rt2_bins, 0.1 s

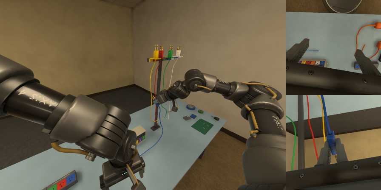R 603 -364 431, 73 17 -67, -26 96 -4, 13. L 311 -56 330, 0 0 -100, 0 100 0, 110. Base. Head -25 26. Camera 133 -40 755, 81 -38 -44, -43 -90 0

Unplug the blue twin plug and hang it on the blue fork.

0 130 118 145 131 117 127 255 128 128 128 128 128 128 0 128 128 128 128 128
